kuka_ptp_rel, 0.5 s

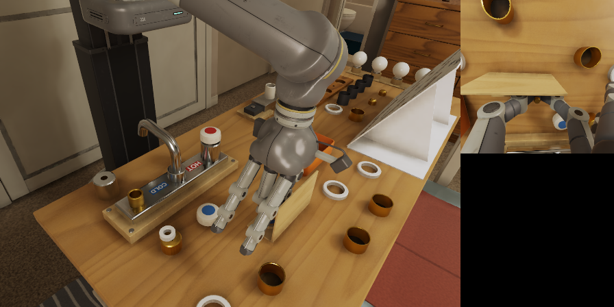R joints 39 79 61 60 -94 86 78, 755 -179 56, 0 -7 -100, 4 -100 7, 7, tips 0 -17 176, 30 121 161, 0 13 178, -30 121 161. Torso joints 801. Base. Camera 956 -540 468, -53 61 -60, 73 68 4

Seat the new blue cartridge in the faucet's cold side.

PTP_REL {A1 0.31, A2 -1.42, A3 0.10, A4 0.63, A5 0.64, A6 0.82, A7 -0.41}
GRIP(0.0)
SET_thumb({thumb_x 0.0, thumb_y 1.9, thumb_z 0.1})
SET_index({index_x 0.0, index_y -11.8, index_z 8.0})
SET_middle({middle_x 0.0, middle_y -1.2, middle_z 1.2})
SET_ring({ring_x 0.0, ring_y -14.2, ring_z 9.5})
